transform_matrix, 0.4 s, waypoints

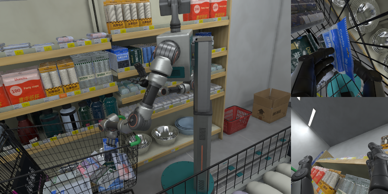R 347 8 1186, 48 42 77, -9 -85 52, 126, tips 0 -75 145, 23 74 147, 0 74 147, -23 74 147. L 522 175 691, 22 -18 -96, -4 -98 17, 27, tips 0 24 144, 23 -21 146, 0 -21 146, -23 -21 146. Base. Camera -114 1217 1518, 29 -88 -38, -96 -27 -10
right matrix: -0.874 -0.089 0.478 0.347 0.316 -0.852 0.418 0.008 0.370 0.516 0.772 1.186; gripper: 0.126; thumb: 0.000 -0.075 0.145; index: 0.023 0.074 0.147; middle: 0.000 0.074 0.147; ring: -0.023 0.074 0.147
left matrix: 0.974 -0.043 0.221 0.522 -0.003 -0.984 -0.179 0.175 0.225 0.174 -0.959 0.691; gripper: 0.027; thumb: 0.000 0.024 0.144; index: 0.023 -0.021 0.146; middle: 0.000 -0.021 0.146; ring: -0.023 -0.021 0.146
base: 0.000 0.000 0.000

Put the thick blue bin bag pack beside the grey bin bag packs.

right matrix: -0.874 -0.089 0.478 0.347 0.315 -0.852 0.418 0.008 0.370 0.516 0.773 1.186
left matrix: 0.989 -0.003 0.149 0.537 0.023 -0.985 -0.174 0.189 0.147 0.175 -0.973 0.658; gripper: 0.030; thumb: 0.000 0.025 0.145; index: 0.023 -0.024 0.147; middle: 0.000 -0.023 0.146; ring: -0.023 -0.023 0.146
